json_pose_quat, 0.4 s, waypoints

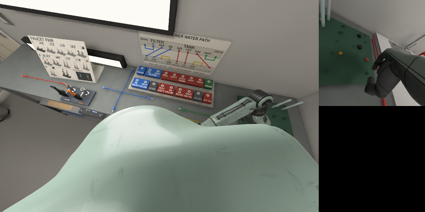R 53 -618 964, 1 1 -100, -89 -47 -1, 14, tips 22 33 129, 24 80 130, 8 52 90, -13 49 79. Base. Camera 86 -20 1641, 38 -14 -91, -34 -94 0
{"arm": {"position": [0.053, -0.618, 0.964], "rotation": [0.008, -0.856, 0.517, 0.000], "gripper": 0.014, "thumb": [0.022, 0.033, 0.129], "index": [0.024, 0.080, 0.130], "middle": [0.008, 0.052, 0.090], "ring": [-0.013, 0.049, 0.079]}, "base": [0.000, 0.000, 0.000]}

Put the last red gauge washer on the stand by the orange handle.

{"arm": {"position": [-0.006, -0.670, 0.953], "rotation": [0.002, -0.786, 0.619, 0.000], "gripper": 0.015, "ring": [-0.013, 0.049, 0.080]}}
